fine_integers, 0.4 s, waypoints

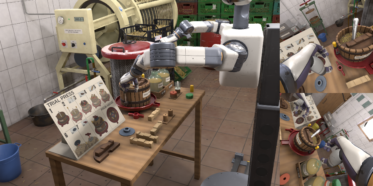R 508 -215 1088, 34 1 -94, 76 59 28, 32, tips 15 23 125, 24 70 125, 7 70 125, -10 40 66, -22 39 59. L 594 133 977, 1 -28 -96, -99 13 -5, 42, tips 15 -18 124, 23 -75 126, 6 -75 126, -10 -40 66, -22 -39 59. Base. Camera 25 1417 1530, 35 -86 -38, -93 -35 -7
50802,-21463,108804,12731,25210,2318,3205,1543,2319,12452,2368,7045,12502,650,7003,12493,-999,4022,6595,-2165,3884,5937,59433,13265,97702,19389,-22183,3272,4208,1462,-1811,12448,2346,-7538,12572,614,-7501,12570,-952,-4002,6562,-2156,-3883,5938,0,0,0

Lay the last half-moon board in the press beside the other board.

50796,-21425,108779,12734,25212,2297,3247,1557,2317,12454,2366,7040,12504,648,6996,12497,-1006,4019,6548,-2074,3892,5865,60181,27568,93050,19373,-22270,3628,4215,1475,-1786,12449,2343,-7545,12570,611,-7508,12566,-954,-3992,6560,-2141,-3885,5947,8,15,1
